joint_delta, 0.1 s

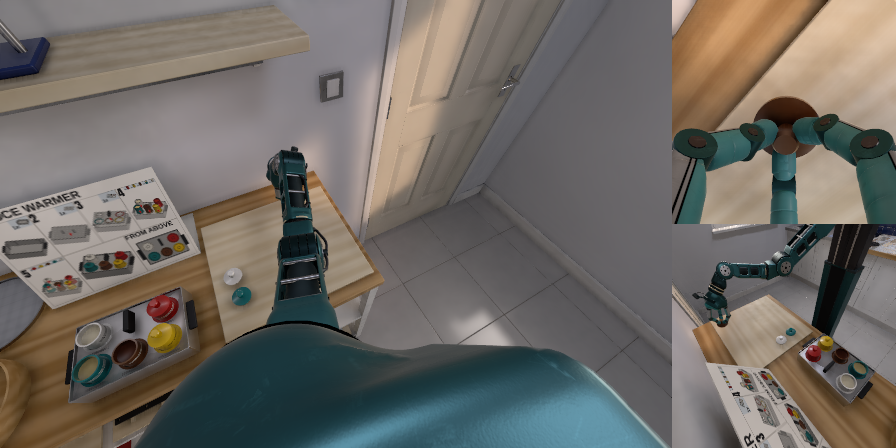R joints 16 47 55 22 -56 145, 706 -145 954, 19 -5 -98, -96 -22 -18, 12, tips 0 -14 152, 14 8 152, -11 7 152. Torso joints 722. Base. Camera 94 -32 1606, 52 -26 -82, -45 -89 0

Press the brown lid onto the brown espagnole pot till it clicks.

R500500501499498501488t500519490i475486484m523486483 B500500500
